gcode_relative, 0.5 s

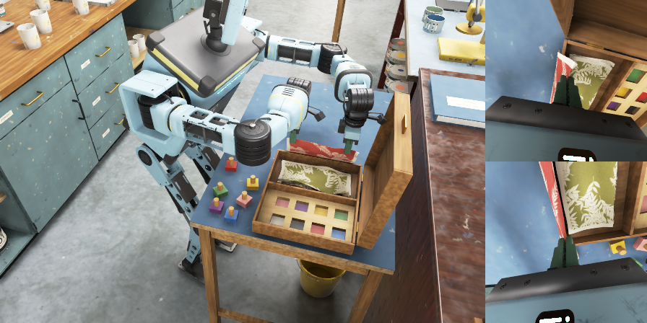R 383 60 129, -2 5 -100, 27 -96 -6, 2. L 568 105 128, -1 5 -100, 26 -96 -5, 2. Base. Camera 782 -949 996, -38 63 -67, 86 51 0

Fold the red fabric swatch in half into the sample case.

T1 G91 G1 X7.3 Y-24.9 Z-10.5 A3.5 B1.0 C-0.1 S3.7
T2 G91 G1 X6.4 Y-25.2 Z-10.6 A3.4 B1.0 C0.2 S3.6
